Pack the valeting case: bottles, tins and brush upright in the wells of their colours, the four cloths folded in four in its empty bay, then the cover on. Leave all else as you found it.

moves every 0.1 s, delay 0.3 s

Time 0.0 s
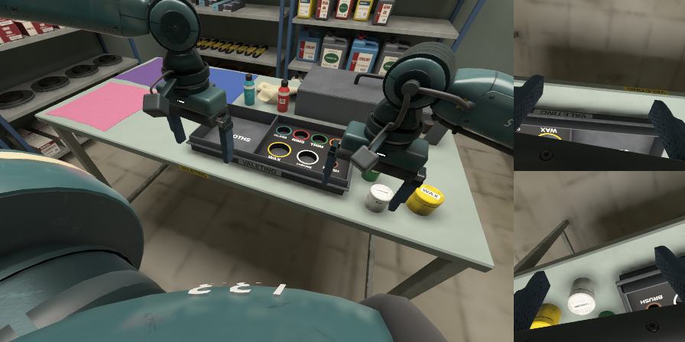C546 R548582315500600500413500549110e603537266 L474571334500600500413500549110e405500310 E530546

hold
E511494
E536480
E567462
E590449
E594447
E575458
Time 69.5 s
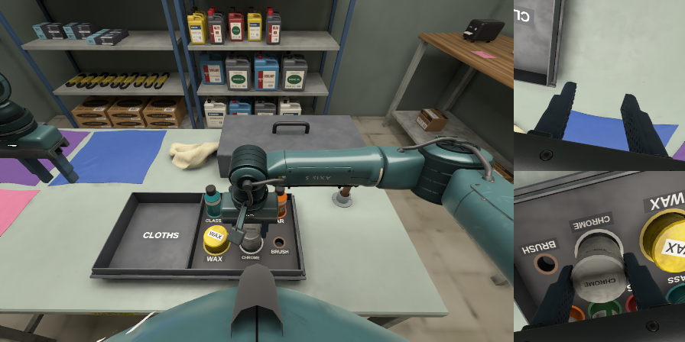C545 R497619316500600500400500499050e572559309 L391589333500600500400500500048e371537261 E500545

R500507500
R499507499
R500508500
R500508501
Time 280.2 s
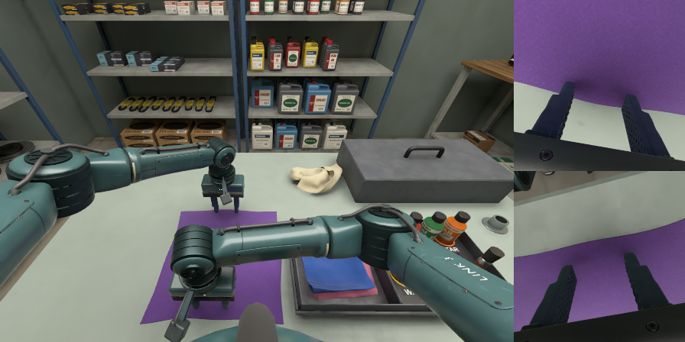C540 R477631294500600500400500500051e552577302 L478630360500600500400500499050e427554308 E500540

R501508499e500500500 L502509500499501500500
R500509499 L502509500
R500508500 L501507500
R500506499 L500505500
R500505500 L500505500
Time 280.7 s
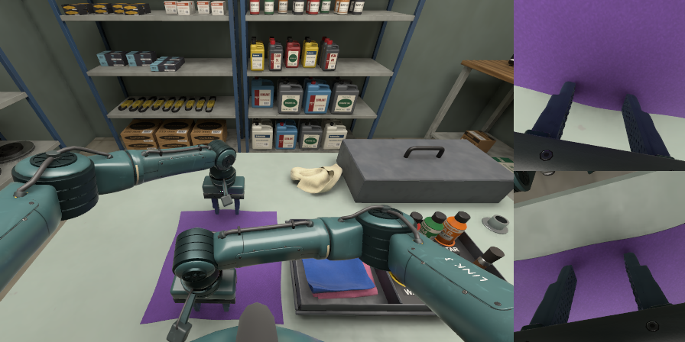C540 R477634294500600500400500500051e552578302 L478633360500600499400500500050e429556308 E500540

R500505500
R500505500
hold
R500503500499500500497
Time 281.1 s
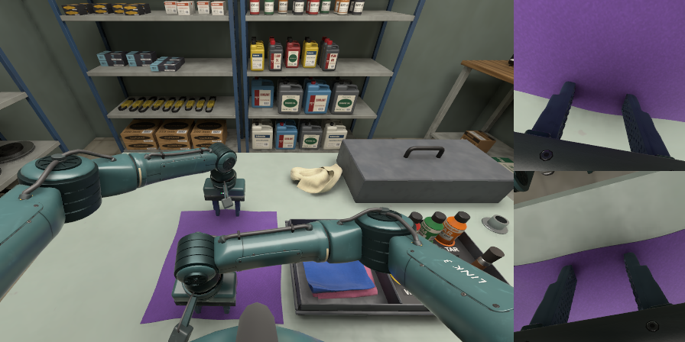C540 R477636294500600500400500500051e552579302 L478634360500600500400500500050e429557308 E500540

R500503500499500500496
L499503500500500501500
R500503500500500500503
hold
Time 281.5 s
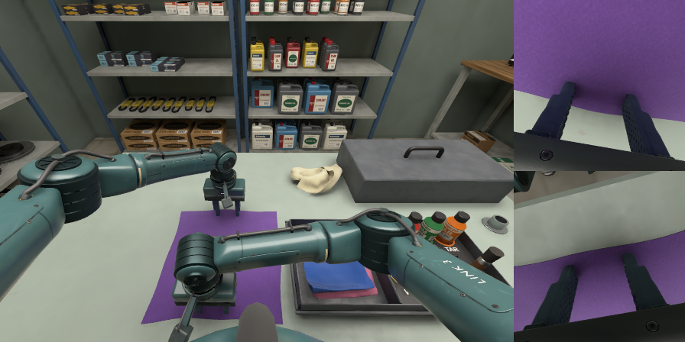C540 R477636294500600500400500500047e552579302 L478634360501600500400501500050e429557308 E500540

hold
hold
R501502500500500501493 L500503500500500501493
L500502500
L499502500500500501493
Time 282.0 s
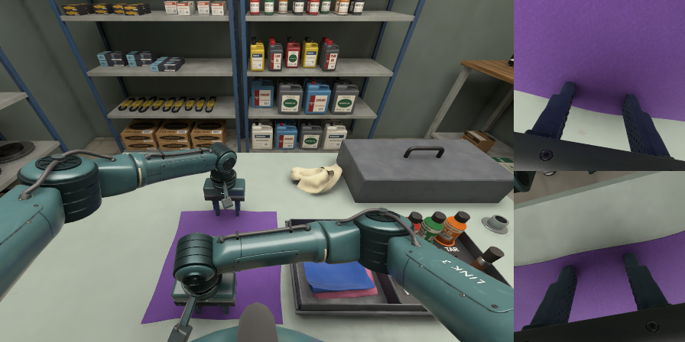C540 R477636294501600500400501499050e551579302 L478634360500600500400500500050e429557308 E500540

R499502500500500500493
L498502500500499500493
R500502500500500500497
hold
